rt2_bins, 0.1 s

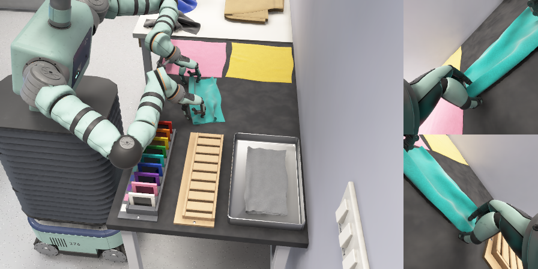R 520 -54 15, 9 2 -100, 97 22 9, 19, tips 13 17 104, 13 62 106, 6 37 62. L 482 140 15, 9 1 -100, -97 -22 -9, 19, tips 13 -18 104, 13 -61 105, 6 -36 62. Base. Camera 659 -1122 973, -8 71 -70, 99 11 0

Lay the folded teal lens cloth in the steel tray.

0 128 128 128 128 128 128 193 128 128 128 128 128 128 128 128 128 128 128 127 128 128 128 196 128 128 128 128 128 128 128 128 128 128 128 128
